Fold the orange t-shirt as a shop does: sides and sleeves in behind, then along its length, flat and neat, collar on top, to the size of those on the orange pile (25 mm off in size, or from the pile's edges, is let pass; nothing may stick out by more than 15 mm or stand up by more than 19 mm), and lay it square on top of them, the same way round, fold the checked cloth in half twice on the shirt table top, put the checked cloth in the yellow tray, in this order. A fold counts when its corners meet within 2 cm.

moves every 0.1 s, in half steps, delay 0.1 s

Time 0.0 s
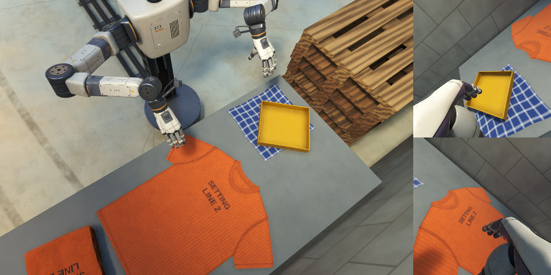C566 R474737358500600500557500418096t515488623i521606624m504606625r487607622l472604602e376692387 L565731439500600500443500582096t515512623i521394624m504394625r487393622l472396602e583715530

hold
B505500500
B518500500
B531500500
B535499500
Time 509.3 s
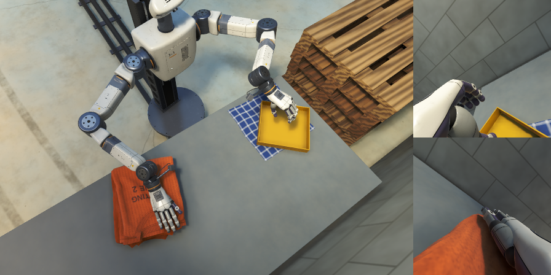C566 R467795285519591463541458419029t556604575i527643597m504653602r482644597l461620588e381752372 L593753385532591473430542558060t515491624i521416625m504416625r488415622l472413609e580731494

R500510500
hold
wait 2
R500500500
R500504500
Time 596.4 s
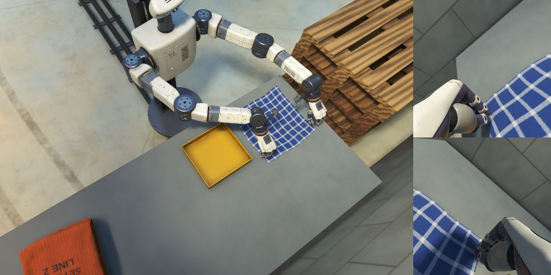C566 R581793360502600497556496418000t513543624i520550625m504550625r487551622l473553609e483745391 L643793401502600497444504583000t514457624i521449626m504449625r487449621l473447609e578749487

Lt503486495i499508497m500504499
Ri500495498 Lt503484494i499509496m500504498
Lt503485494
Lt503488496i500508497m500503498
Rt502509497i500496498 Lt503486495i500509497m500504498
Ri500497499m500499500 Lt503486494
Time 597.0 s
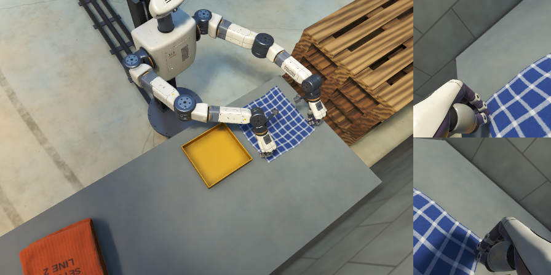C566 R581793360502600497556496418000t513543624i521549625m504550625r487551622l473553609e483745391 L643793401502600497444504583000t513455624i521448625m504449625r487449621l473447609e578749487

Rt502508498 Lt503489496i499508497m501504499
Rt502506498i499498499 Lt502491497i499507498m501503499
Rt502505499i499499500m500499500
Rt502504499m501500500 Lt502491497i499506498
Rt502508498i500497499m500499500 Lt502494498i499505498m500502499
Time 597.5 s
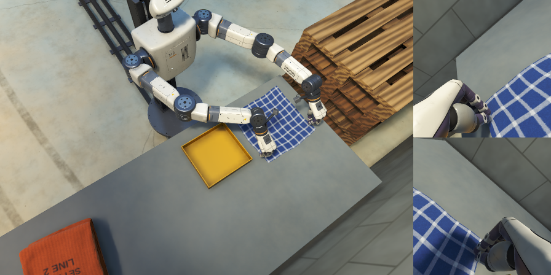C566 R581793360502600497556496418000t514542625i521550625m504550625r487551622l473553609e483745391 L643793401502600497444504583000t514456624i522449626m504449625r487449621l473447609e578749487

Rt502507498 Lt502495498i499504498
Rt502508497m500499499 Lt502493498i499505498
Rt502505498i499498499m500500499 Lt502493497l500499500
R502500499t501498499i500505500m500507500r500507501l499506501 L500500500500498500500t501501499i500497500m500495500r500493501l499493501
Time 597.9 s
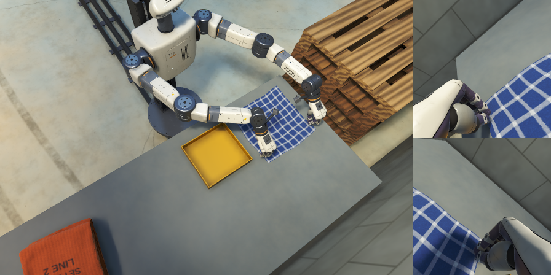C566 R581793360502600497556496418000t514543625i522550626m504550625r487551622l473553609e483745391 L643793401502600497444504583000t514456624i522449626m504449625r487449621l473447609e578749487

R503502498500498500500t501485500i500514501m500513501r500517501l499514501 Lt501515501i501485501m500487501r500485501l498487501
R504502500501496502500t501479500i501522500m499525502r500522501l498520500 L502500499501498502500t502520501i500482500m500475502r500481500l500481500
R504502500t501480500i500519500m500517500r500515499l500514500 L502502499501496502500t501522501i499484500m500482500l500487500
R505502497501496502500i500514499m500512499r500508499l501508499 L501502497503496501500i499488499m500488499r500490500l501491499
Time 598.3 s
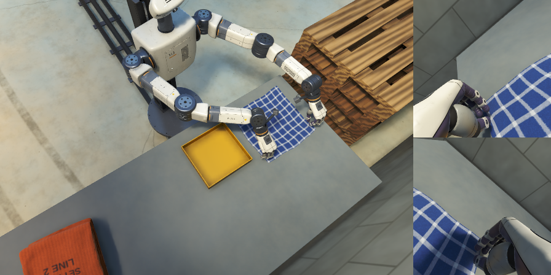C566 R582793360502600497557497418015t515532624i521560627m504563626r487565623l471566610e483745392 L644793401502600497443503582015t515467625i522437626m504437626r487436622l471435610e578748486

R507504496503496501500r500504499l501506499 L501502497503494501500r500494500l500494499
R507504496503494501500 L501502497504494502500
R508504498504494502500 L501504497l500497500
R508502498 L501504497501496502500
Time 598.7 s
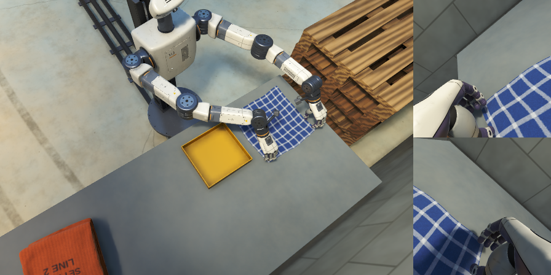C566 R583794359501600499560499420039t515520624i521574626m504574625r487574622l472576609e485746394 L644794401501600499440501580040t515480625i521426625m504425625r487426622l472424609e577748484

R506502499501498502500 L502502499501496502500
R504502500 L502502499503496501500
R502502499500498500500
R501500497500498500500
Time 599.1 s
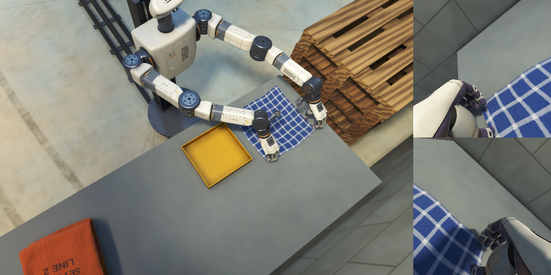C566 R584794359500600500562500421040t515519624i521574626m504574625r487575622l472577609e488746397 L644794400500600500438500578040t515481625i521426625m504425625r487425622l472423609e575748481

hold
hold
hold
R500500500
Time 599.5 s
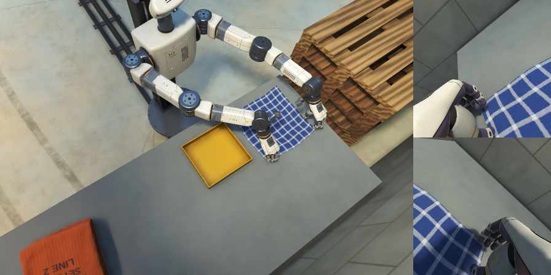C566 R584794359500600500562500422040t515519624i521574626m504574625r487575622l472577609e488746397 L644794400500600501437499578040t515481625i521426625m504425625r487425622l472423609e575747480

R500506500 L500506500
R500514500 L500514500
R500518500 L500520500
R500518500 L499518498
R500514500 L499514498
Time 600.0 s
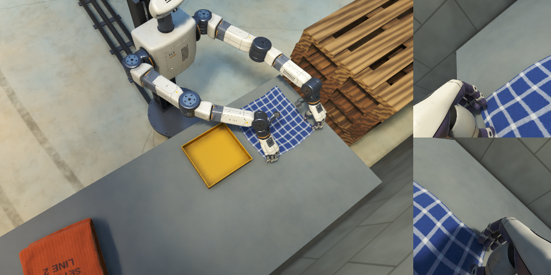C566 R584797359500600500562500422040t515519624i521574626m504574625r487575622l472577609e488747397 L644797400500600501437499578040t515481625i521426625m504425625r487425622l472423609e575749480

R500512500 L500512500501500502500
R500510500 L500510500
L499506498
R500504500 L500504500
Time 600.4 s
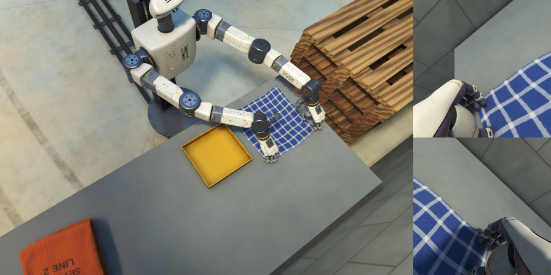C566 R584799359500600500562500422040t515519624i521574626m504574625r487575622l472577609e488749397 L644799400499600501437498578040t515481625i521426625m504425625r487425622l472423609e573750478

hold
hold
R500500500
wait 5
R500502500 L500504500i499500500
R500506500 L500506500m500501500
R500510500 L500508500
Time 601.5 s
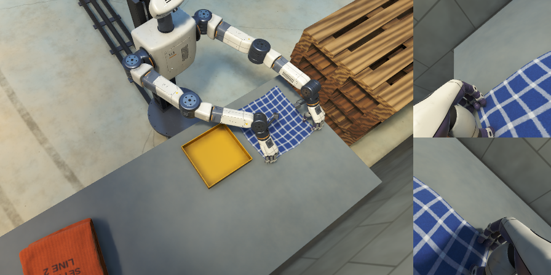C566 R584800359500600500562500422040t515519624i521574626m504574625r487575622l472577609e488749397 L644800400499600501438499578040t515481625i521426625m504425625r487425622l472423609e573750478

R500512500 L501510502500500500500
hold
R500514500
Ri499499499 L502512499t500500499
